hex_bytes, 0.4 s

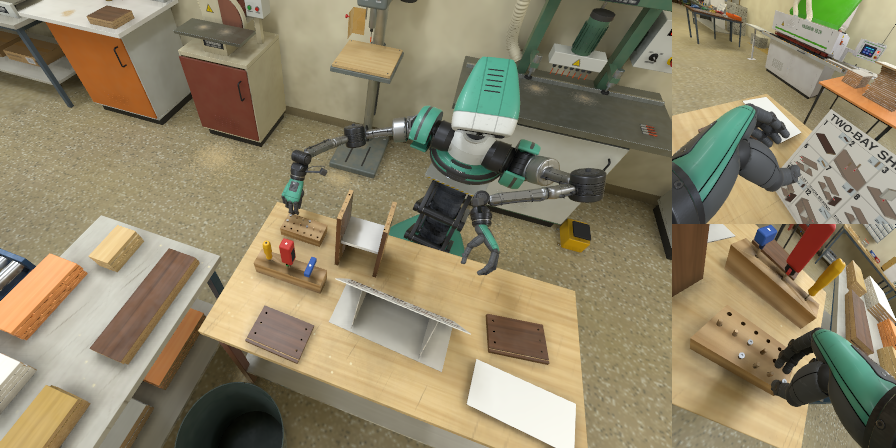R -130 1112 915, 0 100 0, -34 0 -94, 15, tips 15 31 125, 23 62 125, 7 61 125, -10 40 66, -21 39 60. L 464 932 546, -54 58 -60, -70 9 71, 42, tips 15 -18 124, 21 -75 126, 3 -75 125, -13 -76 122, -28 -78 109. Base. Camera 1209, 2 80 60, 100 -3 0

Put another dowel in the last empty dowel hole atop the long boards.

8077FC821800800800D678008008008008008008008008008008008008008008008008008008008008008EB800800800800800800800800800800800800800800800800800800
